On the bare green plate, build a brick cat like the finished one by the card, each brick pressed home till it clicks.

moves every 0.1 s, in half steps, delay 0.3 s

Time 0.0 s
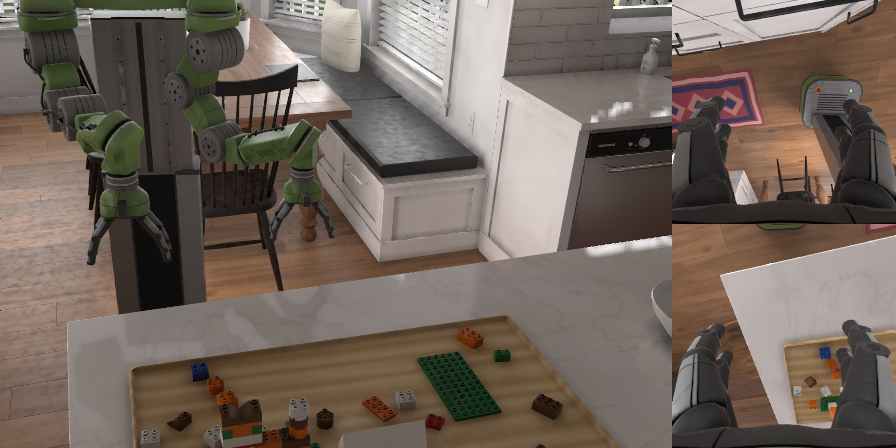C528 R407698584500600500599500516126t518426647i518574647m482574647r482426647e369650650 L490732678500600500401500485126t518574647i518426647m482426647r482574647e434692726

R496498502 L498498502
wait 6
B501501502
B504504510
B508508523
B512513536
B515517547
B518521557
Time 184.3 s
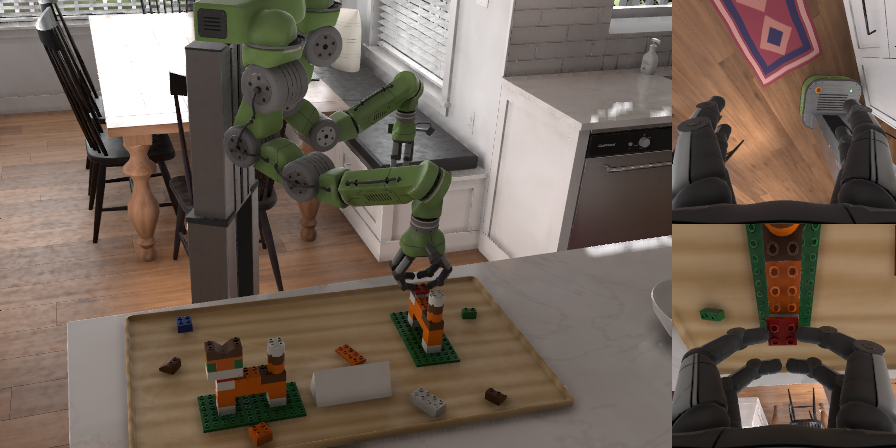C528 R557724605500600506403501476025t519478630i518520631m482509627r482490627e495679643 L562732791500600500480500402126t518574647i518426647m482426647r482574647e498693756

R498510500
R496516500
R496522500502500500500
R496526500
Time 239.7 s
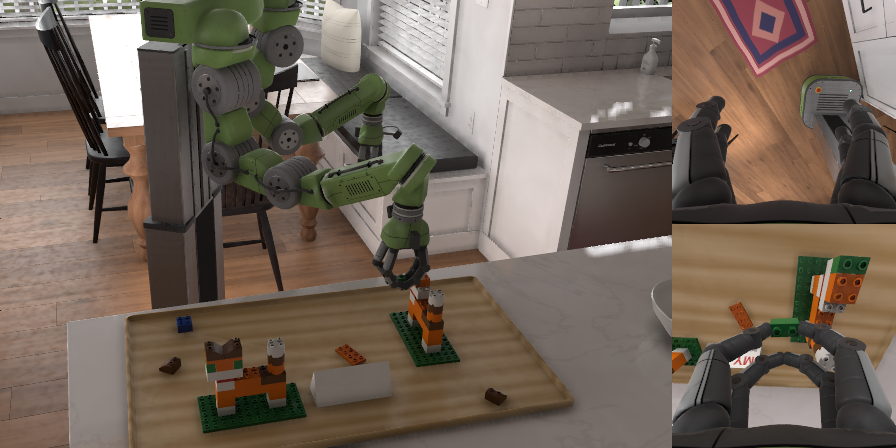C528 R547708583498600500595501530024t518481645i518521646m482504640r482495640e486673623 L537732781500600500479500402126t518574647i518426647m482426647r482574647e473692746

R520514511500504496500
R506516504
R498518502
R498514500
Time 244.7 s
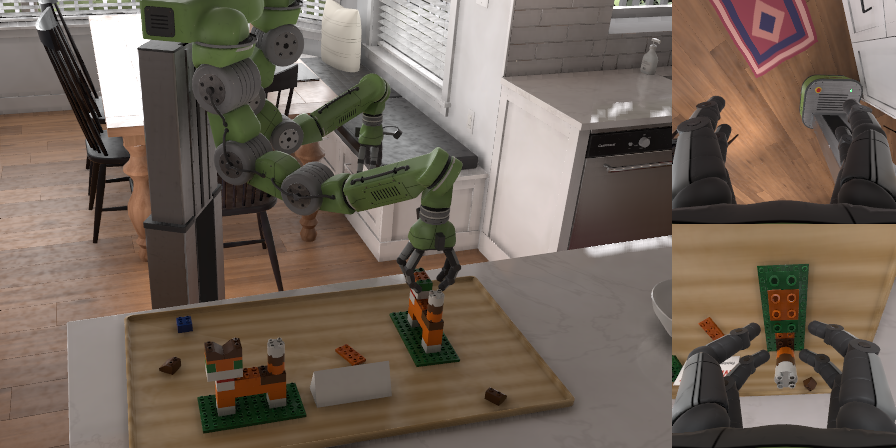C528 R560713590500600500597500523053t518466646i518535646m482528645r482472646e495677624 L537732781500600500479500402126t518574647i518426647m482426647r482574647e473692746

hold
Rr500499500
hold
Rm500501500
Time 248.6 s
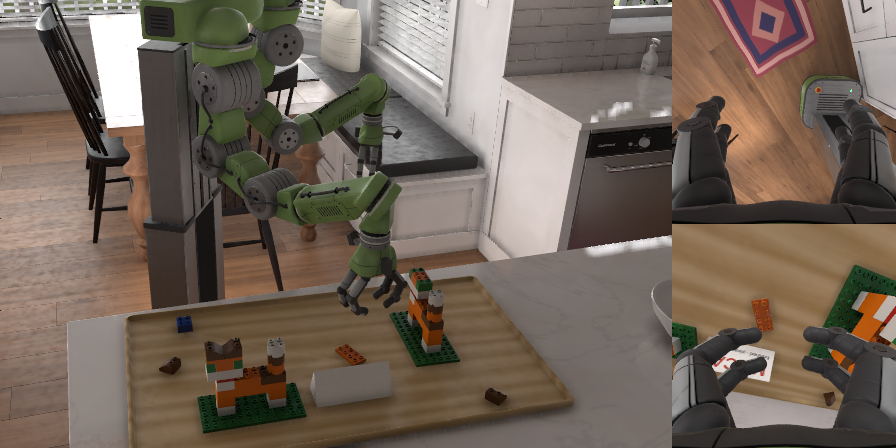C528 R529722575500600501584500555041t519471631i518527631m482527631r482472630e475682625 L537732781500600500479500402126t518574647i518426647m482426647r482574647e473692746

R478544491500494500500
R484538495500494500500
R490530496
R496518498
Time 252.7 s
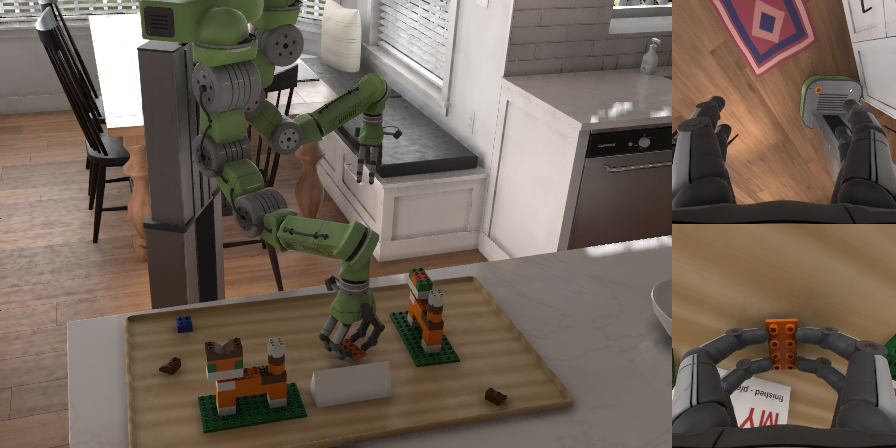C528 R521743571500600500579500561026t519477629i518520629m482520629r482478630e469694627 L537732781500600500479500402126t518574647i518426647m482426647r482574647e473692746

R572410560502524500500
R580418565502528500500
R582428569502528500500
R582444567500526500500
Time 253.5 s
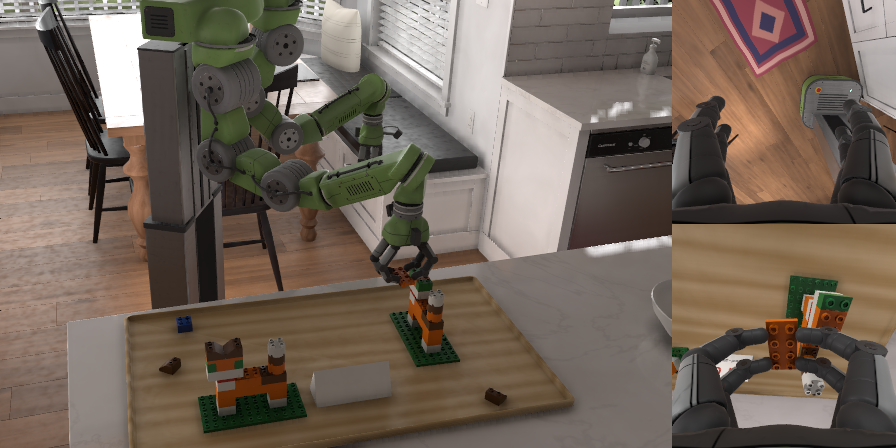C528 R548711593499600499594501533026t519477629i518520629m482520630r482478630e484677628 L537732781500600500479500402126t518574647i518426647m482426647r482574647e473692746

R510516512500504498500
R500512504
R498508500
hold
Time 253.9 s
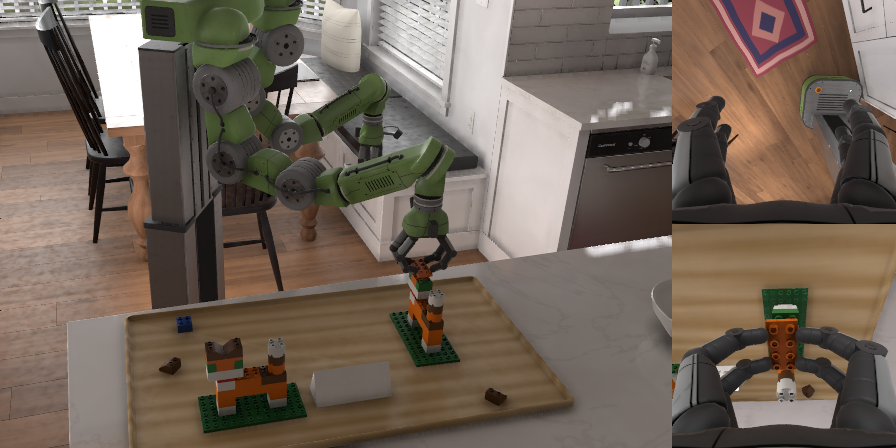C528 R557712600499600500597501524026t519477629i518520629m482520630r482478630e491677629 L538732781500600500479500402126t518574647i518426647m482426647r482574647e473692746

Rr500508496
hold
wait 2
Ri500495499
hold
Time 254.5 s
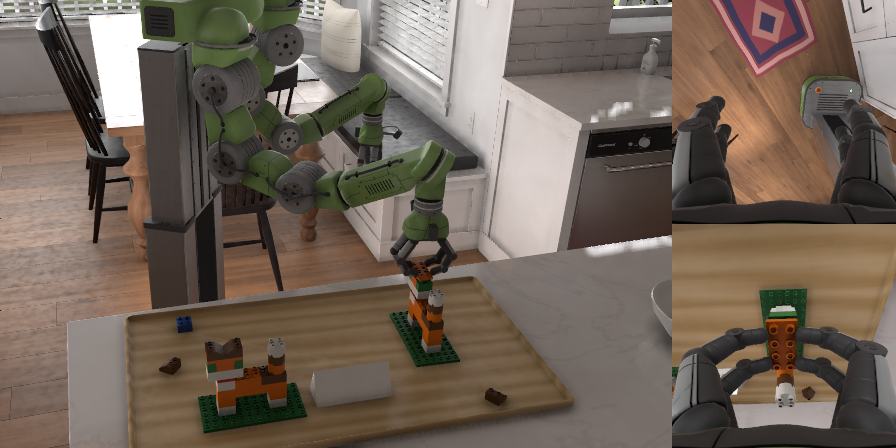C528 R558714601500600500597500523026t519477629i518520629m482520630r482478630e492679629 L537732781500600500479500402126t518574647i518426647m482426647r482574647e473692746

hold
R498502502i500495498
R498504502
R498504502498500502500
R498506500e502498502
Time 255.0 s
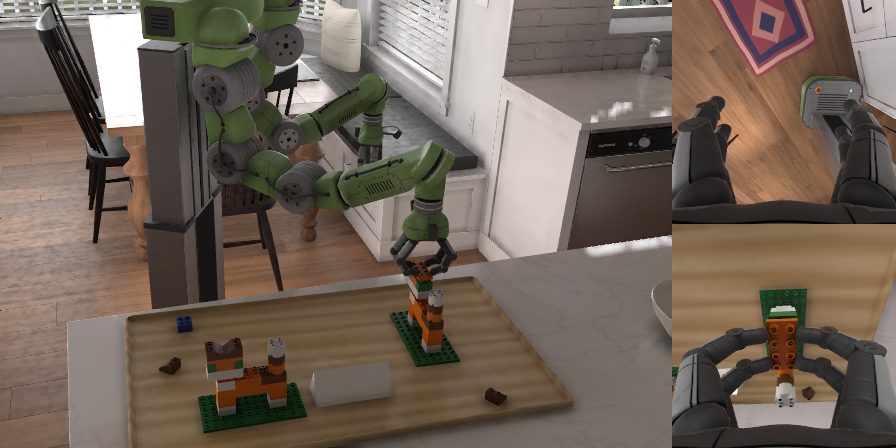C528 R558714601500600500597500523026t519478629i518520630m482520630r482478630e491679629 L537732781500600500479500402126t518574647i518426647m482426647r482574647e473692746

R498512500500500500500e500502502
R498518500e496506500
R496522500e496510502
R496528500t500503499e494512502
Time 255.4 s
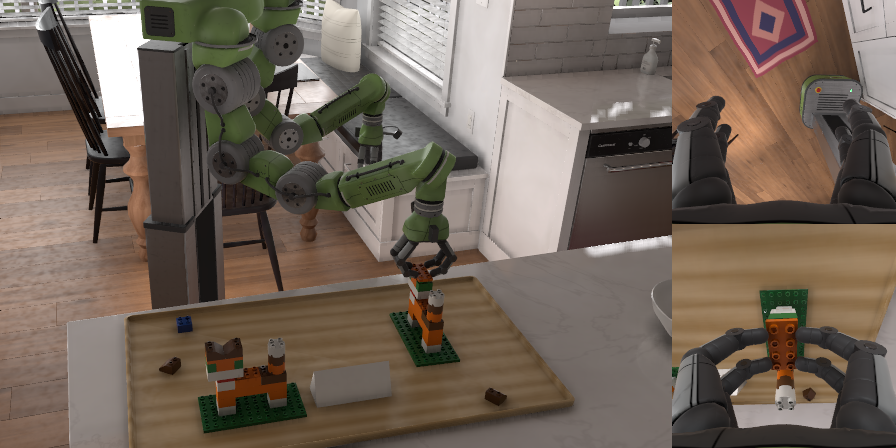C528 R558715601499600499597501523026t519477629i518519630m482520630r482478630e492679630 L537732781500600500479500402126t518574647i518426647m482426647r482574647e473692746

R496534500i500495498r500508498e494514502
R496538500e492516504
R496534500
hold
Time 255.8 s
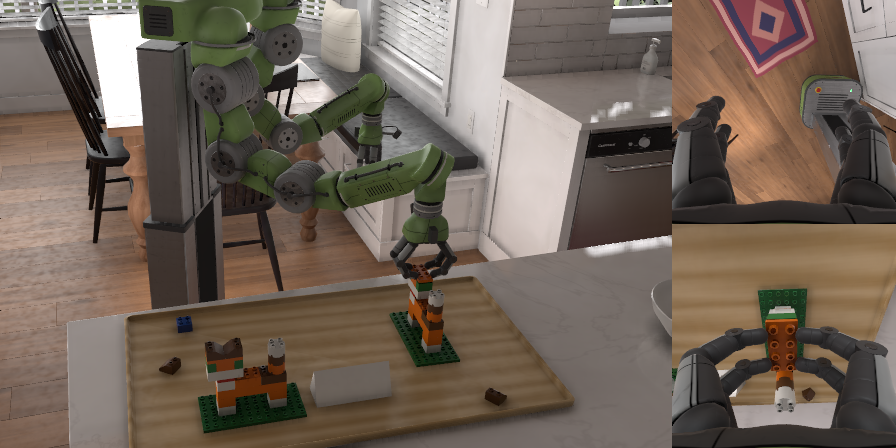C528 R558716601500600499597500523026t519477629i518520629m482520629r482478629e491679630 L537732782500600500479500402126t518574647i518426647m482426647r482574647e473692746

hold
R496526500
R496520500
R496514500
R496508500
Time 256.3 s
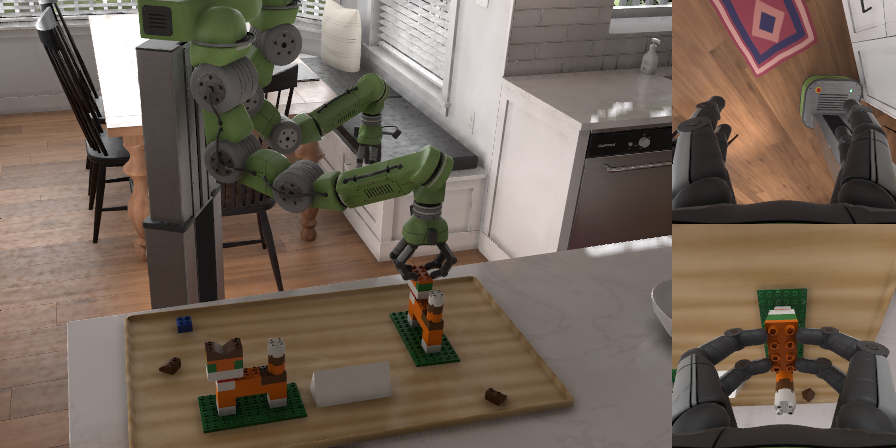C528 R558717601501600498597500523027t519477628i518520628m482520628r482478628e491679630 L537732782500600500479500402126t518574647i518426647m482426647r482574647e473692746

hold
hold
hold
R498504500t500501500i500497499m500497499r500504499
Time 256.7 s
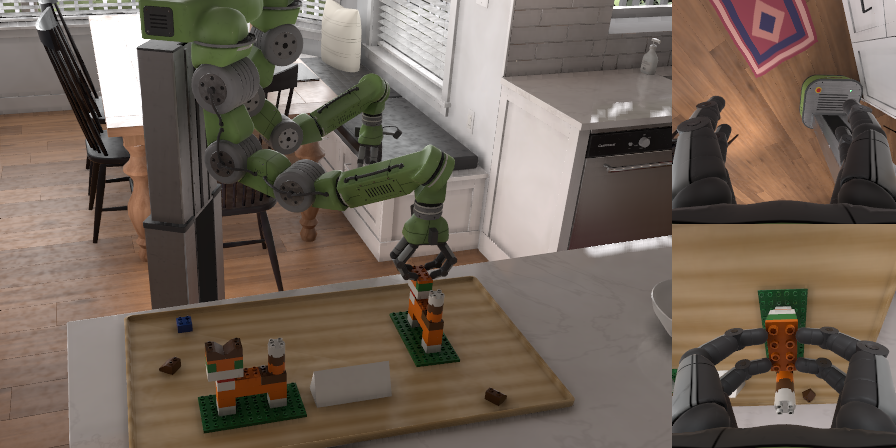C528 R558716601500600499597501523027t519477629i518520628m482520628r482478629e491678630 L537732782500600500479500402126t518574647i518426647m482426647r482574647e473692746

R498500502t500499500i500499500m500499500r500501500
R498498502i500501500m500501500r500499500
Rt500498500i500502500m500502500r500498500
R496498500t500497500i500503500m500503500r500497500
R496496500t500497500i500504500m500504500r500497500
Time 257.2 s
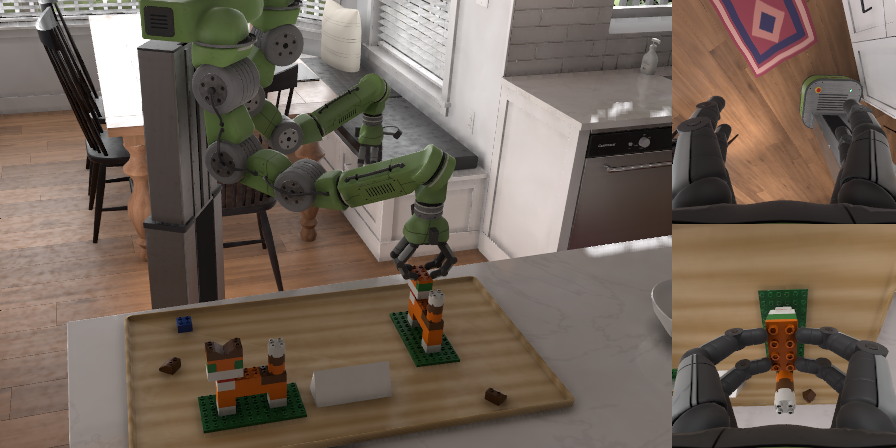C528 R558716601499600499597501523027t519477629i518519629m482520629r482478629e491678630 L537732781500600500479500402126t518574647i518426647m482426647r482574647e473692746

Rt500492502i500510502m500510502r500491503
R498494500t500492504i500511504m500511504r500491504
R498490500t500493504i500510504m500509504
R498486500t500497503i500506503m500505503
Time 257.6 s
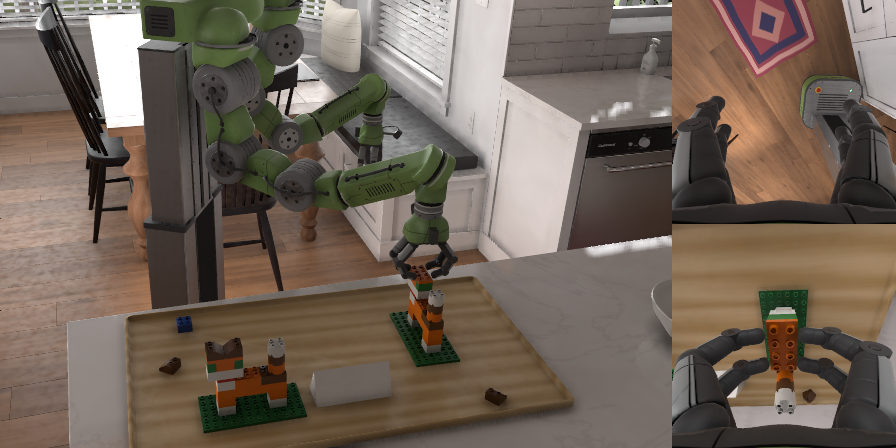C528 R558716601499600499597501523033t519474629i518523629m482523629r482475629e491678630 L537732781500600500479500402126t518574647i518426647m482426647r482574647e473692746

R498486500
R498486500
Rm500501500
hold
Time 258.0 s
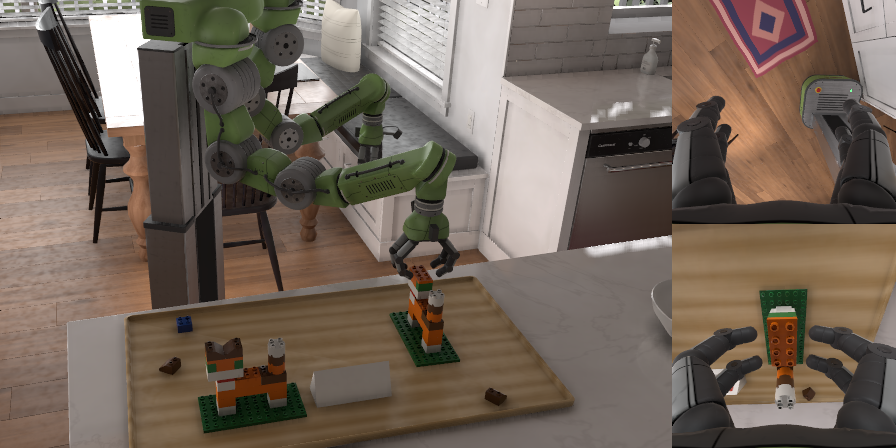C528 R558714601499600499597501523052t519465634i518534633m482533633r482467633e491677630 L537732781500600500479500402126t518574647i518426647m482426647r482574647e473692746

hold
R498498500t500498502i500502502m500502502r500497502
Rt500489508i500511509m500511509r500489509
Rt500475512i500525513m500525513r500475513
Rt500469511i500533511m500533511r500467511
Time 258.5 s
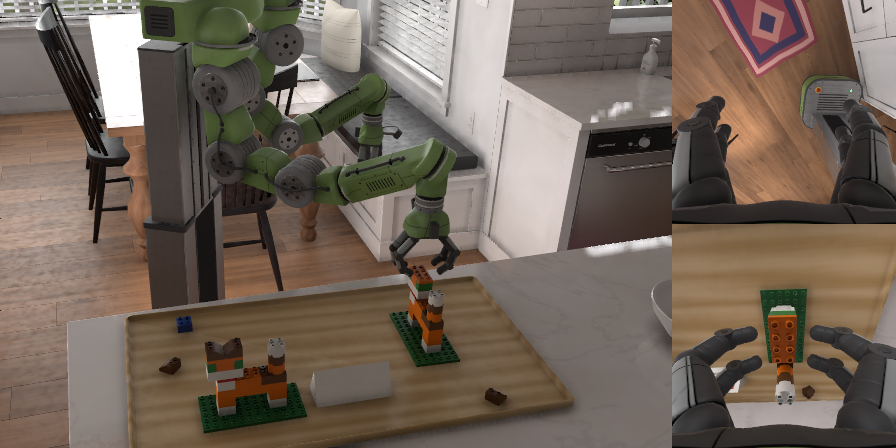C528 R558713601499600499597501523053t519466634i518534633m482534634r482466633e491675630 L537732781500600500479500402126t518574647i518426647m482426647r482574647e473692746

Rt500472505i500528505m500528505r500472505
Rt500484500i500516500m500516500
hold
hold
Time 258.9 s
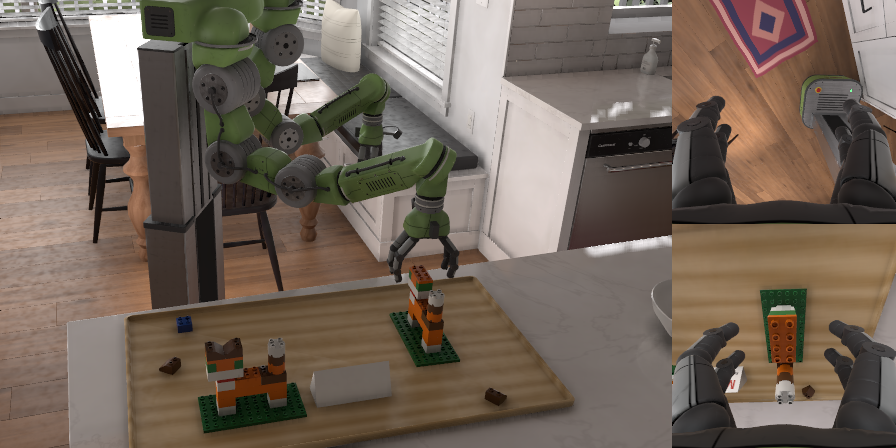C528 R558713601499600499597501523111t519437647i518564647m482564647r482436647e491675630 L537732781500600500479500402126t518574647i518426647m482426647r482574647e473692746

hold
Rt500510500i500494500m500494500r500505500
Rt500513500i500489500m500489500r500511500
Rt500512500i500488500m500488500r500511500
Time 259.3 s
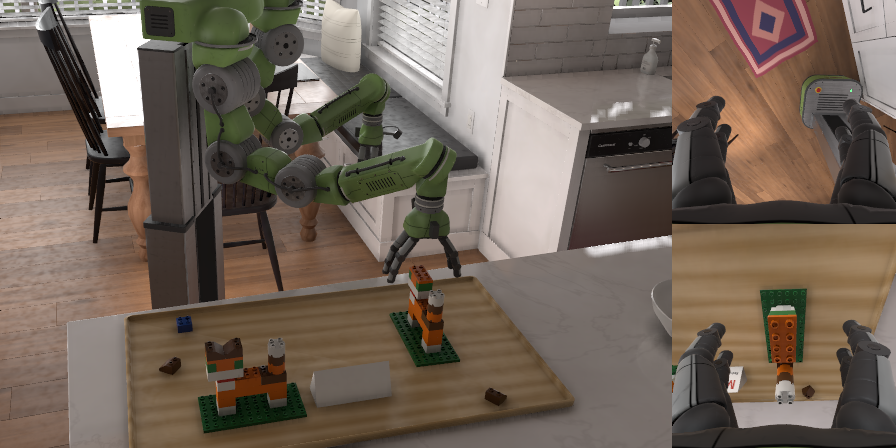C528 R558713601499600499597501523126t519426646i518574647m482574647r482426647e491675630 L537732781500600500479500402126t518574647i518426647m482426647r482574647e473692746

Rt500508500i500489500m500489500r500510500
Rt500506500i500489500m500489500r500510499
Ri500489500m500489500r500510500
Rt500504500i500489500m500489500r500511500
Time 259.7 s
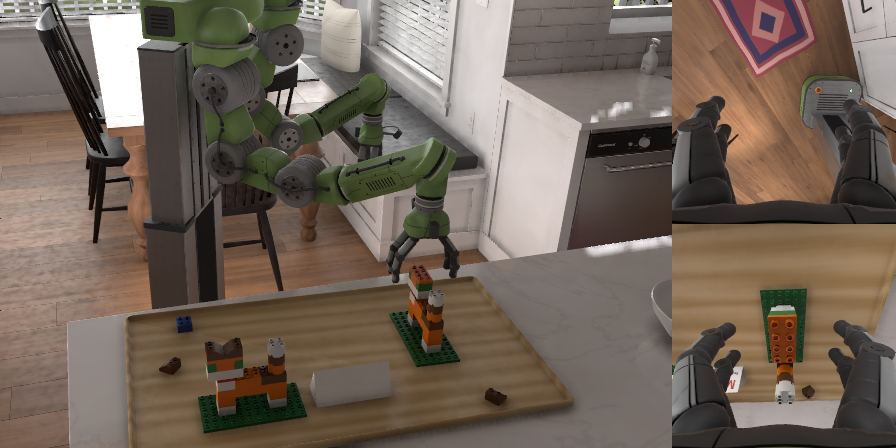C528 R558713601499600499597501523107t519439647i518562647m482562647r482437647e491675630 L537732781500600500479500402126t518574647i518426647m482426647r482574647e473692746

Rt500506500i500489500m500489500r500512500
Rt500507500i500489500m500489500r500511500
Rt500508500i500489500m500489500r500511500
Rt500508500i500490500m500490500r500510500
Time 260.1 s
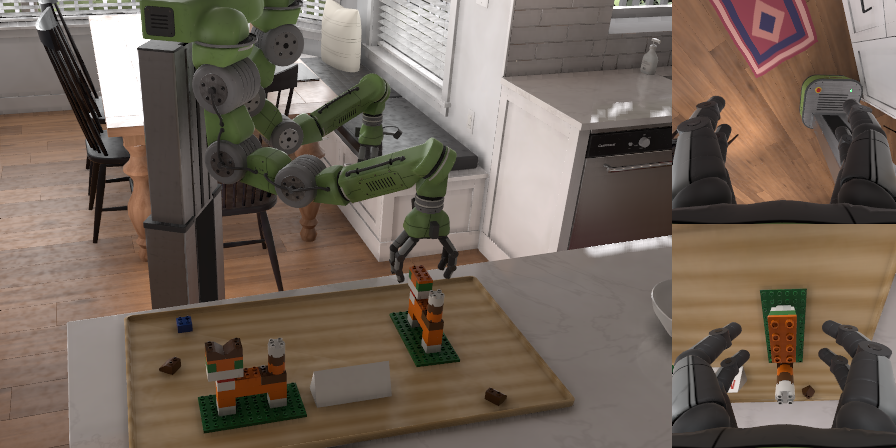C528 R558713601499600499597501523088t519446647i518549647m482549647r482450647e491675630 L537732781500600500479500402126t518574647i518426647m482426647r482574647e473692746

Rt500508500i500495500m500495500r500505500
Rt500508500i500496500m500496500r500505500
Ri500499500m500499500r500501500
Rt500509499i500484497m500484497r500516497
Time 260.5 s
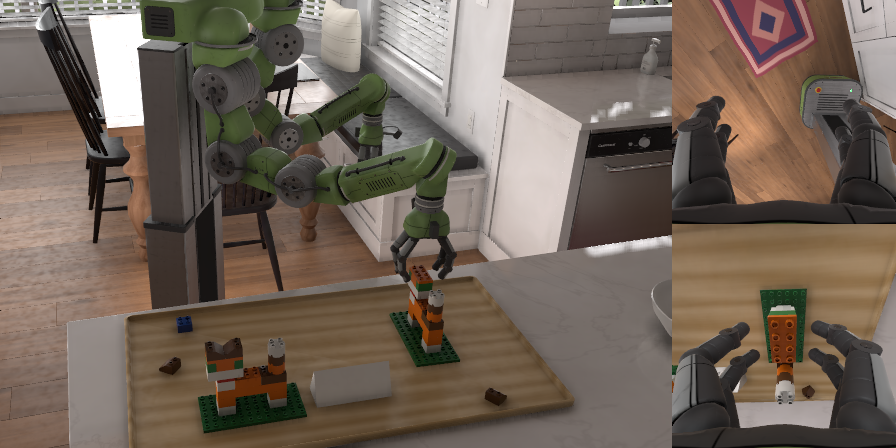C528 R558713601499600499597501523066t519455647i518537647m482537647r482462647e491675630 L537732781500600500479500402126t518574647i518426647m482426647r482574647e473692746

Rt500502500i500499500m500499500r500501500
Rt500505499i500494499m500494499r500506499
Rt500501500i500507501m500507501r500494501
Rt500501500
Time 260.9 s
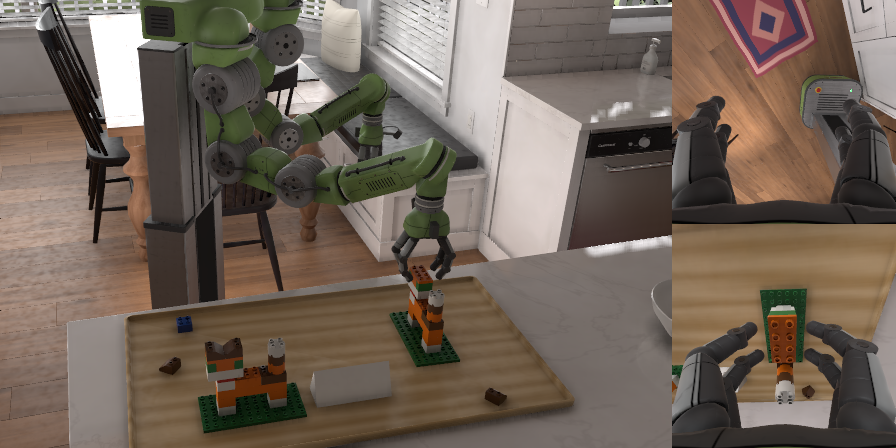C528 R558713601499600499597501523049t519465646i518529646m482529646r482471646e491675630 L537732781500600500479500402126t518574647i518426647m482426647r482574647e473692746

hold
R496490498500502500500i500502500
R492474494500504500500
R481464481500510500500r500499500
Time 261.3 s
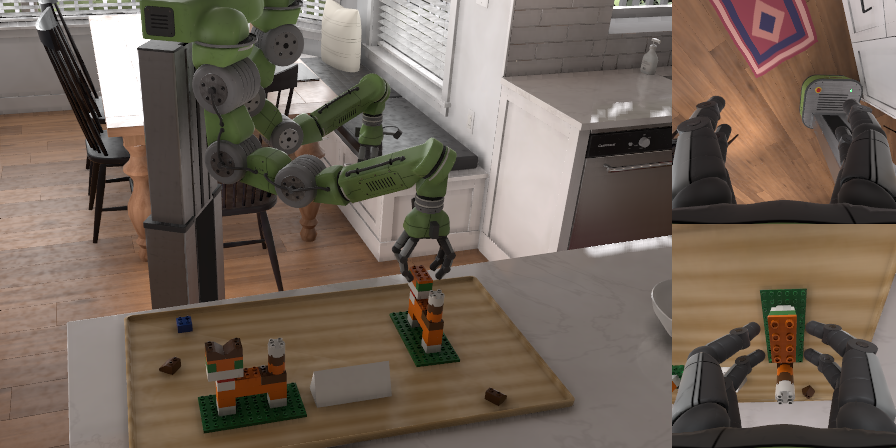C528 R558713601499600499597501523051t519466646i518533647m482533647r482467647e491675630 L537732781500600500479500402126t518574647i518426647m482426647r482574647e473692746

R467460461500520500500
R448464442500530500500
R430472424500542498500
R415482415500550500500
